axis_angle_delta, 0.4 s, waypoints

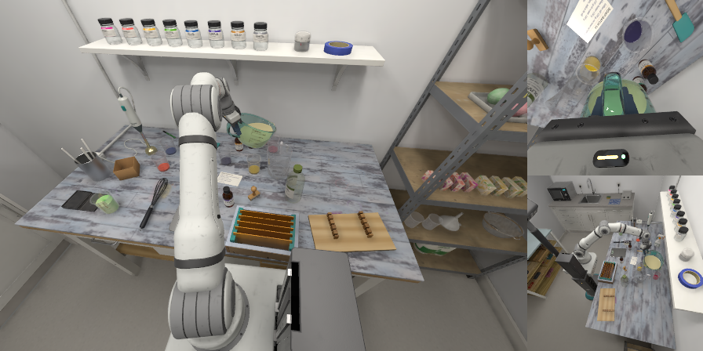R 141 -703 220, -19 -17 -97, 66 -76 1, 23. Base. Head -84 47. Camera -68 69 757, 7 -68 -73, -99 -11 0

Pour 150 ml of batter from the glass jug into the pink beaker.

position: -0.3 -0.2 -0.1; rotation: 0.16 -0.25 0.96 0.3; gripper: 0.0
base: 0.0 0.0 0.0
